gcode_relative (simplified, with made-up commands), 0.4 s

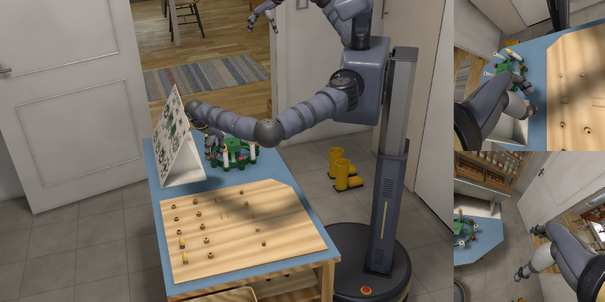R 481 -166 480, 0 0 -100, 100 0 0, 96, tips 15 -12 123, 21 106 124, 4 106 125, -13 107 122, -28 104 102. L 519 377 174, 10 25 -96, 39 88 27, 28, tips 15 -25 124, 24 -68 125, 6 -68 125, -10 -40 66, -22 -39 59. Base. Camera -154 1746 1161, 35 -77 -54, -93 -36 -8

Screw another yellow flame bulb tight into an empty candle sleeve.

T2 G91 G1 X8.0 Y52.9 Z-2.5 A-2.8 B0.9 C26.1 S28.1
